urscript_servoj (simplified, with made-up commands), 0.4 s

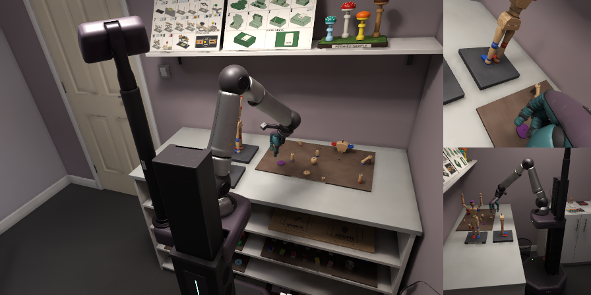R joints 23 23 -7 108 -125 -48 87, 490 -96 149, -7 12 -99, 87 49 0, 27, tips 15 18 124, 15 75 125, 7 44 74, -10 41 67, -21 39 60. Torso joints 645. Base. Camera -644 -398 859, 77 39 -50, 39 -91 -10
servoj([0.3971, 0.3996, -0.1189, 1.8911, -2.1888, -0.8383, 1.5161])
rq_move(183)
set_thumb([0.015, 0.018, 0.124])
set_index([0.015, 0.075, 0.125])
set_middle([0.007, 0.044, 0.074])
set_ring([-0.010, 0.041, 0.067])
set_little([-0.021, 0.039, 0.060])
set_torso([0.645])
set_base([0.000, 0.000, 0.0000])

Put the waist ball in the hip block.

servoj([0.5494, 0.6403, -0.1044, 1.6849, -2.1787, -0.8734, 1.0437])
rq_move(182)
set_thumb([0.015, 0.017, 0.124])
set_index([0.015, 0.076, 0.125])
set_little([-0.022, 0.040, 0.059])
